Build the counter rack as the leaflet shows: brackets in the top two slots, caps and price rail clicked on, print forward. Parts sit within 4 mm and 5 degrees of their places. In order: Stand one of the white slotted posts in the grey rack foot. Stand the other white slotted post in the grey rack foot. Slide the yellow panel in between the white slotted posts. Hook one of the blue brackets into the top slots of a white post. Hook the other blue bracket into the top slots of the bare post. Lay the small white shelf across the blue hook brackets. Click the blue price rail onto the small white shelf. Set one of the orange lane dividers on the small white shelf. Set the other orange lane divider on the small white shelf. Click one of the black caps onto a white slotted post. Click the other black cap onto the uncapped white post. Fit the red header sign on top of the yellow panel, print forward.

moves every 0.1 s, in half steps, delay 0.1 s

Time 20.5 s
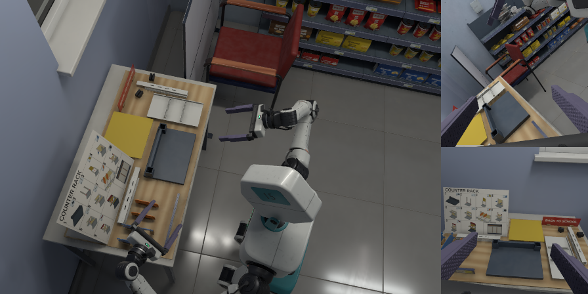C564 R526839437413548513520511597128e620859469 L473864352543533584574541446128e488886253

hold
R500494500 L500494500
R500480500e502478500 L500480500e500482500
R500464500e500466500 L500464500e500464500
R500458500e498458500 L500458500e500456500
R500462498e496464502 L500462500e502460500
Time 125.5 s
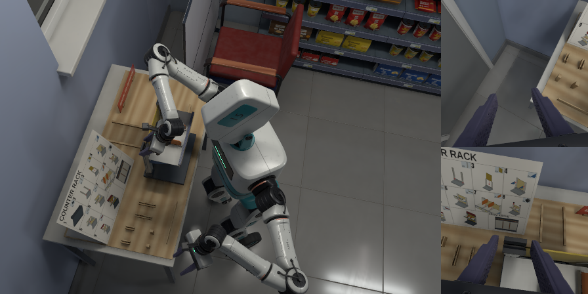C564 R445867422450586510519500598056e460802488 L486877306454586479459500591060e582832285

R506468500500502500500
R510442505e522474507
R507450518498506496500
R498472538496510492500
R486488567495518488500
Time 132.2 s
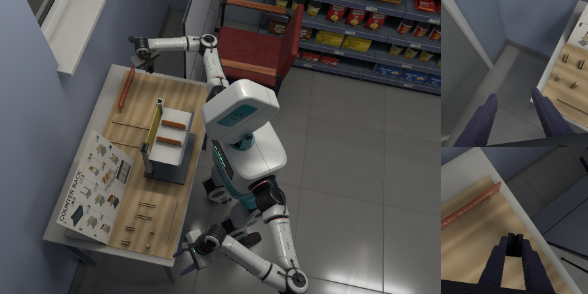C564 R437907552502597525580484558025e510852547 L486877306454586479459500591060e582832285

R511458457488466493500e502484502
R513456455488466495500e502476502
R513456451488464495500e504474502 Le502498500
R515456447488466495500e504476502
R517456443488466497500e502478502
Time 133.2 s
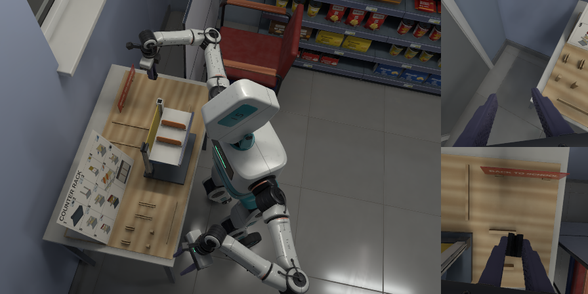C564 R446882523498600504525497597025e511842548 L486877306454586479459500591060e582831285

R522456433488464501500e496480498
R520460437488466503500e498480498
R517464443490466503500e496482498
R515468447490464503500e498482498
R513470451488464503500e498478496
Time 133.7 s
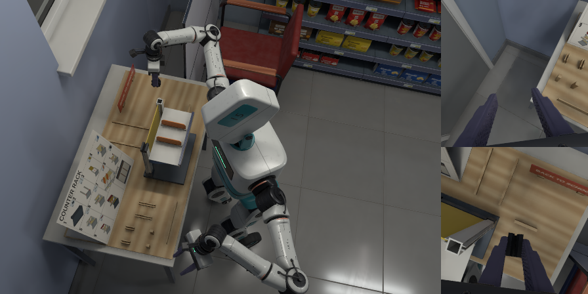C564 R451870505496600494491506599025e510836547 L486877306454586479459500591060e582832285

R513472455488466505500e504476496
R510474459490466507500e510474497
R510476463490466507500e514474497
R508478466490466507500e514476497
R508482470489466509500e516480497
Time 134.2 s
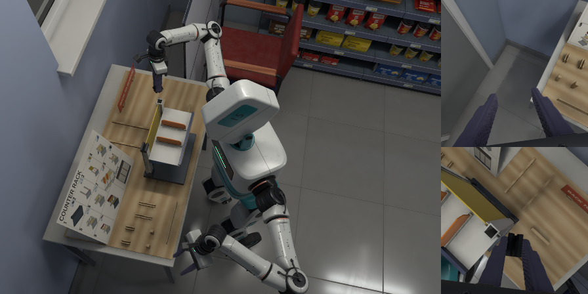C564 R454863494495599484461513591025e511829546 L486877306454586479459500591060e582832285

R508484472489466509500
R506486474489466511500
R503488476491466512500
R503490480491466512500
R503490482491466512500
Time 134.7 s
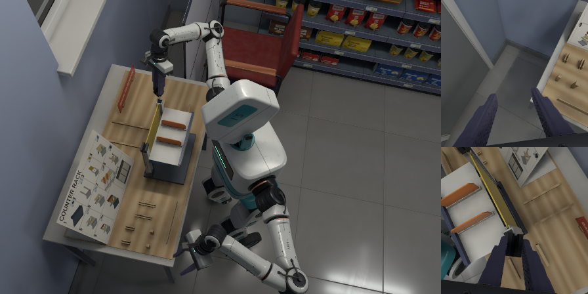C564 R456858485493596472430515570025e513829546 L486877306454586479459500591060e582832285

R503492484491466514500
R503494486491468514500
R503496490493468514500
R500498492493468516500
R498500494491468515500
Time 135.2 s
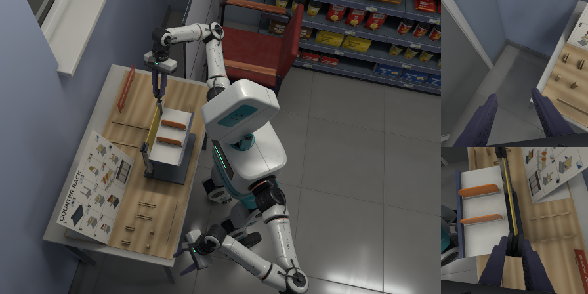C564 R457856481491592462410509543025e514833547 L486877306454586479459500591060e582832285

R498504496493470516500
R500520498495476514500
R500536498496484508500
R500528498498494504500
hold
